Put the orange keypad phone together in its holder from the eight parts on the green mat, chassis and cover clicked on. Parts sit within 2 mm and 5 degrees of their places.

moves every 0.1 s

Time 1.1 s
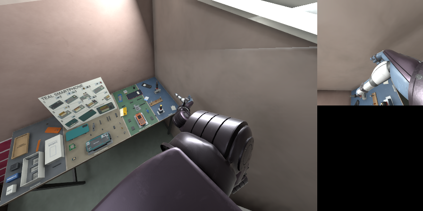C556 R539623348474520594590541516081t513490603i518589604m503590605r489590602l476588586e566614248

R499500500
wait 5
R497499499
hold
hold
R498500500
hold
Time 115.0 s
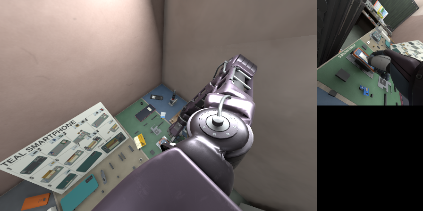C557 R526661298492599493428490431000t529568579i525597600m505533560r491531558l480531556e571560325

Rt497498500
Rt499498501m500500495r500501495
R500502499t500498501l500500498
R499507500i500499500
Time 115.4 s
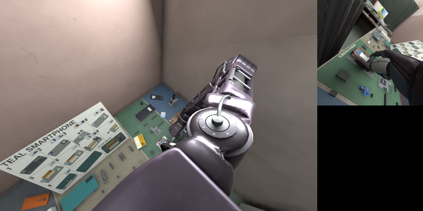C557 R527661298492599493428490431000t528566579i524593602m505533554r491532550l481531546e571560325

R499510500
R499512500
R499511499
R499509499e500509498
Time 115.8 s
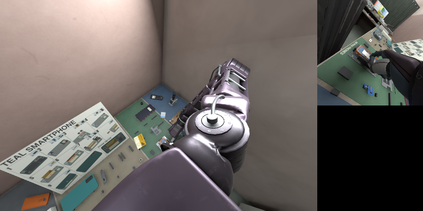C557 R526666298492599493428489431000t528566580i524592602m505533554r491532550l481531546e568563325

R499505499
R500502500
hold
R499500500
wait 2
R499501499
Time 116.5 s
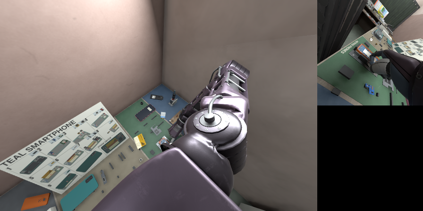C557 R526667298492599493428490431000t528566580i524592602m505533554r491532550l481531546e569565325

R499502499
R500503499
R500503499e501504498
R499503500e501504498
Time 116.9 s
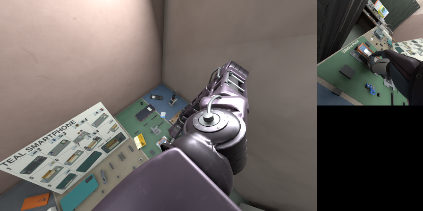C557 R526668298492599493428490431000t528566580i524592602m505533554r491532550l481531546e569566325

R499502500e500503499
R497501499e499502500
R499500500
hold
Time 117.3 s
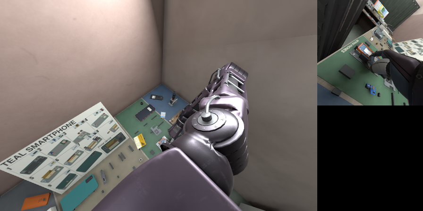C557 R526669298492599493428489431000t528566580i525592602m505533554r491532550l481531546e569567324

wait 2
Ri499500500
hold
R499500499
R495500497
R491500495
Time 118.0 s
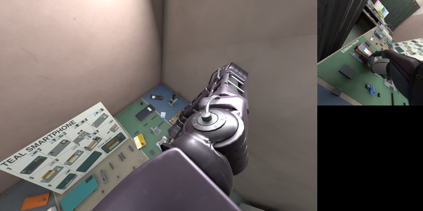C557 R525669298492599493429489431000t528566580i524590603m505533554r491532550l481531546e568567324

R490497495
R493495496
R497489498i500502499
R500485500e510490496
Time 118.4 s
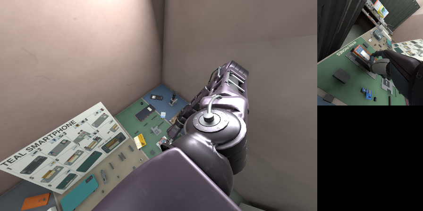C557 R524666297492599493429490431000t528566580i524592602m505533554r491532550l481531546e569565325

R500484500e512489495
R501487499
R499492500
R499496499
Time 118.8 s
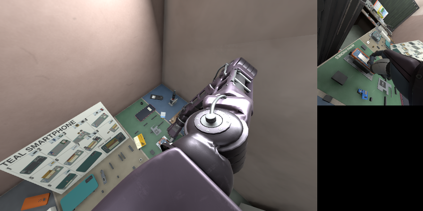C557 R524661297492599493428490431000t528566580i524593602m505533554r491532550l481531546e572562324

hold
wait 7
Rt500499501
Rt499490510i497499501m500501501
Rt495466524i493498502m500501504r500501501l501501501
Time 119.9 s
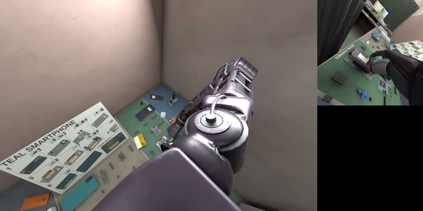C557 R524661297492599493428490431000t527561585i523592602m505534554r491532550l481531546e572561324

Rt491443525i491497502m501501505r501500501l501501502
Rt488437515i492497502m501502506r500501504
Rt489452503l500501503
Rt493473496m500502504l500501503
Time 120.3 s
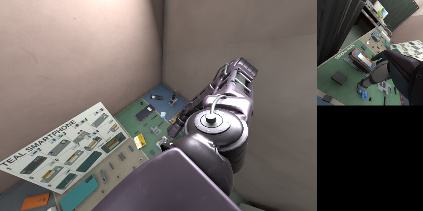C557 R524661297492599493428490431053t515497605i514588604m506536560r492532553l482532549e572561324

Ri499500500
Rr500501501
Rt499498500
Rr500501501
Rt500503501i500498501
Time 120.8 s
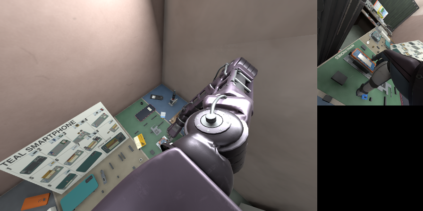C557 R524661297492599493428490431061t513489603i513589604m505537563r491534555l482533550e572561324

R498492503500502500500t500509500i499490500r500500501
R497482508501505500500t500514495i499489497
R493480522506512500500t500514489i500488492
R488485537513521499500t500512489i500490490
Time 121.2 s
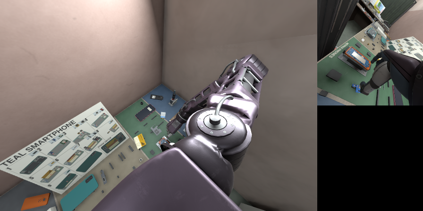C557 R522655303492600499421493439038t513505597i512575600m505537563r492533555l482533550e576557321

R487490540515524500500t500504500i501496499m500500499r500501499l500500499
R489493531513521502500t500501498i500497494m499500500r500501500l501500500
R491495524511518503500t500501498i500501500m500500499
R492496521510517502500t500504495i500497498m500500498r500500499l500500499
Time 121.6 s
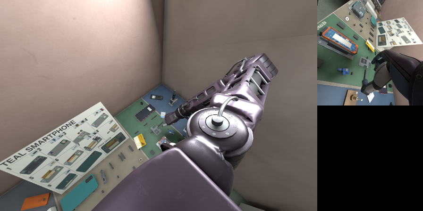C557 R518653317493598519407500464032t513509594i513571595m505537562r492534555l482533550e580555318

R491496528510521503500t500500497i500499496m501500500r500499500l500499500
R488495537510529506500t500499501i500499498m500500501l500499500
R485494542508534510500t500497501i500502499r500500501l500500501
R485494544504535513500t500500499i500501500
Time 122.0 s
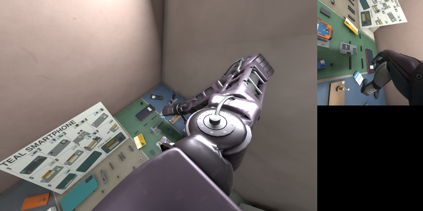C557 R514651332494594533400493504033t513508593i513570594m505537562r492533555l482532550e578556320

R486494545501536514500t500504498i501497499m500500499r500501499l500501499
R486495545500536514500t500500499i500500499r500500499l500500499
R486495544500536514500t500501500i500499500m501500500r500500501
R487496543500536514500t500498500i500501499m500500501r500500501l501500500
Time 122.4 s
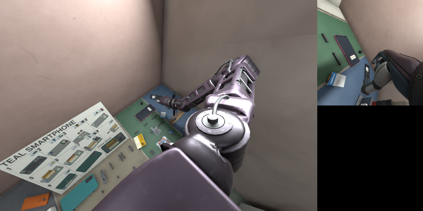C557 R509649351493593536418474551031t513510592i513569593m506537562r492534555l482533549e573559323

R487497544499536514500t500501500i500499500
R486498545499536514500t500504499i500496499m500500498r500500498l500500499
R486500546495535513500t500500499i500500499m499500500r500499500l500500501
R486501548490535511500m500500501r500500501
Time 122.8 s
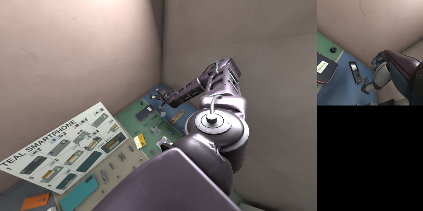C557 R504649369493594534458466584028t513511591i513567591m505536561r492533555l482533550e563565328

R486506548485533507500m500500501r500500501
R486513545480532504500
R488525533478530501500
R492538517479527499500
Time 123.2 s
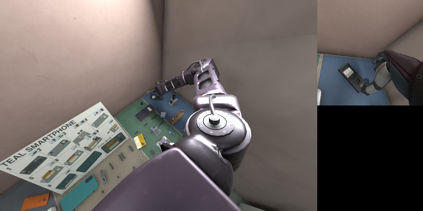C557 R500656384498599510500490599031t513510591i513569591m505537562r492534556l482533550e548568333

R495540505485521499500
R498533500492514499500
R500519498498507499500
R500508498
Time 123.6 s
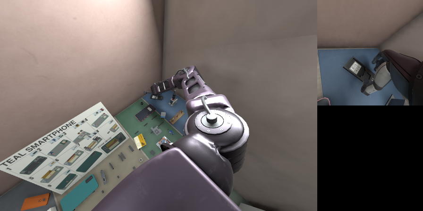C557 R500668385500600500518500598031t513510591i513569591m505537562r492534556l482533550e536577333

hold
hold
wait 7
R502505498500500501500
R503512498
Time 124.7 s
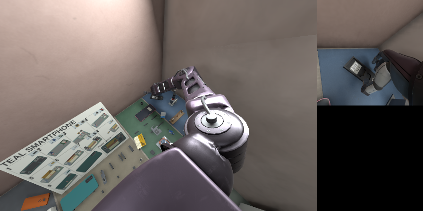C557 R500669385500600500518500598031t513510591i513569591m505537562r492534556l482533550e535577333

R502514498
R500512499
R499508499
R500506499
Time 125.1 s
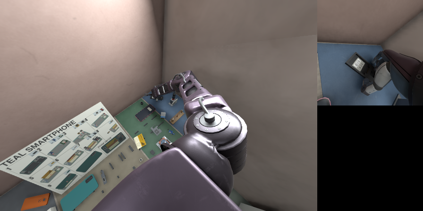C557 R500674384499600500518500598031t513510591i513569591m505537562r492534556l482533550e533581331

R500504499
R500503498
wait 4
Rt500499500
hold
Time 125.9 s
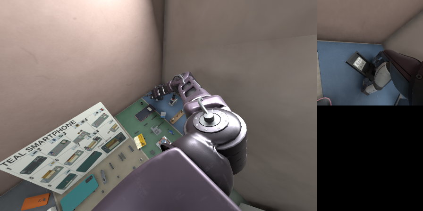C557 R500675385499600500518500598030t513510591i513569591m505537562r492534556l482533550e532582331

Rt500498500
Rt499498500
hold
Rt500504500i500495501
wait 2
Rt501504500i501495500
Rt500500499i500499500
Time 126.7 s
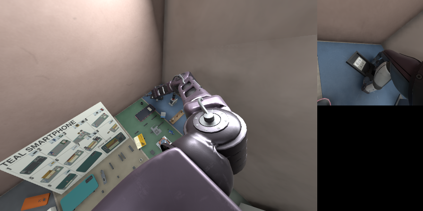C557 R500675385499600500518500598025t513513591i513566592m505537562r492534556l482533550e532582331

R500501498t500502499i500496499m500500499r500500498l500500499
Rt500503499i501495498m500500497l500500498
Ri501495499r500500497l501500498
Rm500500497l501500498
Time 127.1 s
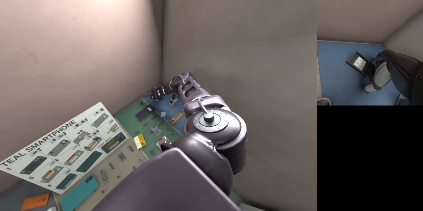C557 R500676385499600500518500598024t513514590i514565591m505537560r492534553l482533549e532582331

Rt500503500m500500497r500500498l501500498
R500501499r500500498l500500498
Rm500500497r500500498l500500498
hold
Rt500504500i500495500m500500498r500500498l500500498
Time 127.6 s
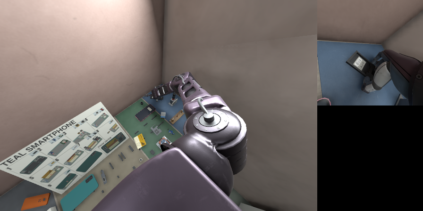C557 R500676385499600500518500598024t513514590i513565591m505537555r492533550l482533546e532583331

hold
hold
R500497499
R500494498t501504499m500501499r500501499l500501499
R500490499
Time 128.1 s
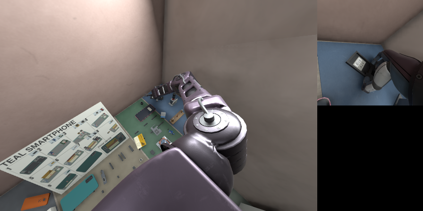C557 R501675384499600500518500598024t513514591i513564592m505537555r492534549l482533544e533582331

R499489499
R500488499
R500489499r499501499l500501500
R500493499
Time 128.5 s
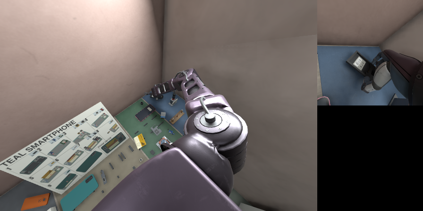C557 R501671384499600500518500598025t514514590i513564592m505538554r492534548l482534544e535579332

hold
hold
R501494489500498500500
R503490476502494500500
